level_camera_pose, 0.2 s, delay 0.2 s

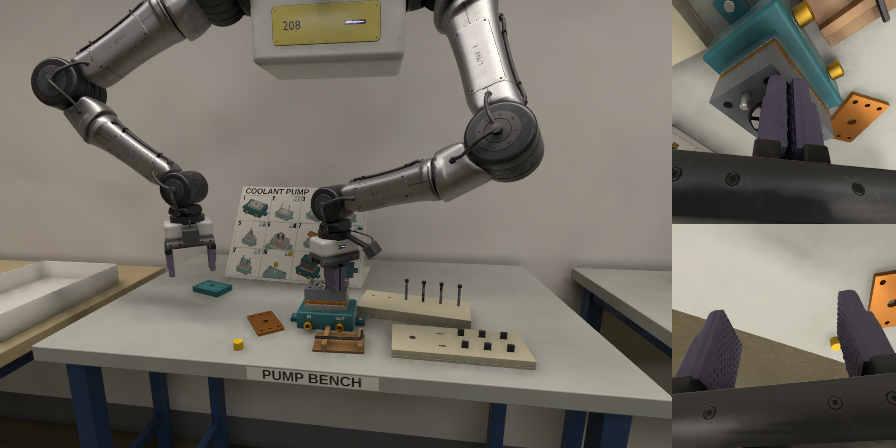R -321 250 744, 0 100 0, 89 0 46, 72. L -5 279 714, 0 100 0, -80 0 -59, 3. Base. Camera 1240, 0 21 98, 100 1 0
R420563436500600500589500546072 L499570428500600500420500441003 B500500500

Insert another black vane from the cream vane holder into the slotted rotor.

L499570428500600500420500441015
